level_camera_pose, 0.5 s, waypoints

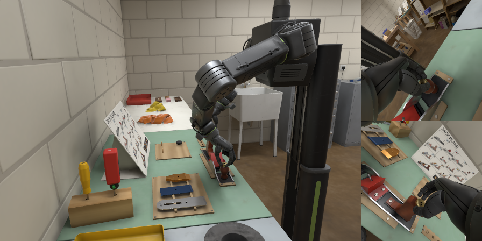R 133 371 1131, 0 100 1, -98 0 -20, 24, tips 13 21 104, 20 59 104, 5 57 105, -8 36 47, -18 35 43. L 162 432 885, 0 100 -1, -97 0 26, 13, tips 17 -28 103, 19 -51 104, 5 -56 105, -8 -36 47, -18 -35 42. Base. Camera 1357, -1 27 96, 100 3 0
R533593533500600501402500480024t500500500i500500500m500500500r500500500l500500500 L540608471500600499403500526013t500500500i500500500m500500500r500500500l500500500 B500500500

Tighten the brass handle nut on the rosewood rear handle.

R533593533501600501465501406030t499496500i500501501m500504500r500498504l500498503 L541608472500600499403500526001t492493497i501500500m500506498
